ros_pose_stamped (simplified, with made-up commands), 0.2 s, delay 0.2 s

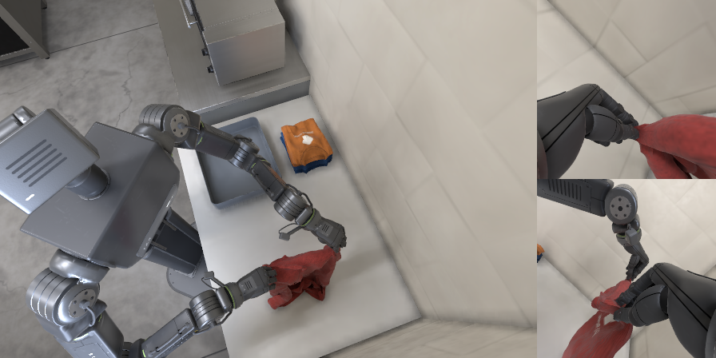R 418 -10 329, 33 39 -86, 56 65 51, 1, tips 12 30 106, 19 44 106, 3 43 107, -11 39 103, -24 40 92. L 576 123 329, 41 -8 -91, -89 17 -42, 0, tips 13 -33 106, 19 -43 106, 2 -40 105, -10 -38 102, -23 -40 92. Base. Camera 490 -78 1208, -18 35 -92, 93 35 -5
right_pose: {position: {x: 0.4178, y: -0.0096, z: 0.3294}, orientation: {x: 0.334, y: 0.905, z: 0.248, w: 0.091}}
right_gripper: {position: 0.0009}
right_thumb: {thumb_x: 0.0121, thumb_y: 0.0299, thumb_z: 0.1058}
right_index: {index_x: 0.0191, index_y: 0.0435, index_z: 0.1060}
right_middle: {middle_x: 0.0025, middle_y: 0.0433, middle_z: 0.1070}
right_ring: {ring_x: -0.0111, ring_y: 0.0389, ring_z: 0.1026}
right_little: {little_x: -0.0235, little_y: 0.0397, little_z: 0.0919}
left_pose: {position: {x: 0.5758, y: 0.1228, z: 0.3286}, orientation: {x: -0.623, y: 0.752, z: -0.166, w: 0.138}}
left_gripper: {position: 0.0000}
left_thumb: {thumb_x: 0.0130, thumb_y: -0.0331, thumb_z: 0.1060}
left_index: {index_x: 0.0189, index_y: -0.0432, index_z: 0.1058}
left_middle: {middle_x: 0.0018, middle_y: -0.0398, middle_z: 0.1054}
left_ring: {ring_x: -0.0100, ring_y: -0.0384, ring_z: 0.1024}
left_little: {little_x: -0.0232, little_y: -0.0397, little_z: 0.0918}
base: {forward: 0.0000, left: 0.0000, turn_left: 0.000}

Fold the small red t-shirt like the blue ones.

right_pose: {position: {x: 0.4412, y: -0.0366, z: 0.3677}, orientation: {x: 0.338, y: 0.899, z: 0.269, w: 0.076}}
right_gripper: {position: 0.0000}
right_thumb: {thumb_x: 0.0156, thumb_y: 0.0588, thumb_z: 0.0930}
right_index: {index_x: 0.0158, index_y: 0.0275, index_z: 0.0989}
right_middle: {middle_x: 0.0039, middle_y: 0.0338, middle_z: 0.1022}
right_ring: {ring_x: -0.0109, ring_y: 0.0383, ring_z: 0.1023}
right_little: {little_x: -0.0235, little_y: 0.0396, little_z: 0.0919}
left_pose: {position: {x: 0.5996, y: 0.0964, z: 0.3667}, orientation: {x: -0.618, y: 0.756, z: -0.149, w: 0.157}}
left_thumb: {thumb_x: 0.0155, thumb_y: -0.0611, thumb_z: 0.0932}
left_index: {index_x: 0.0160, index_y: -0.0282, index_z: 0.0996}
left_middle: {middle_x: 0.0040, middle_y: -0.0325, middle_z: 0.1013}
left_ring: {ring_x: -0.0105, ring_y: -0.0390, ring_z: 0.1024}
left_little: {little_x: -0.0232, little_y: -0.0404, little_z: 0.0917}
base: {forward: 0.0000, left: -0.0002, turn_left: 0.000}
